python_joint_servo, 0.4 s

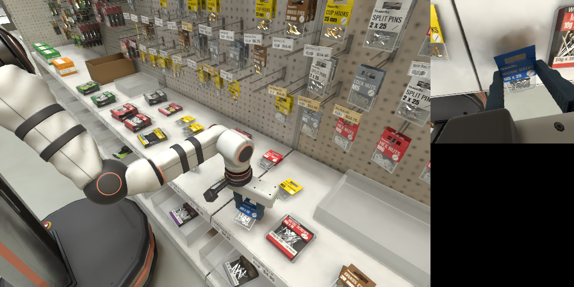R joints 10 35 81 32 -89 -15, 404 -420 49, 7 -3 -100, 17 -98 4, 55. Torso joints 497. Camera 87 -697 582, 52 61 -60, 73 -68 -5
arm.servo_j([0.177, 0.603, 1.413, 0.564, -1.546, -0.262])
arm.gripper.move(0.055)
torso.move(0.497)

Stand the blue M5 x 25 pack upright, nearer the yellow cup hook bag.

arm.servo_j([-0.009, 0.709, 1.623, 0.678, -1.244, -0.103])
arm.gripper.move(0.046)
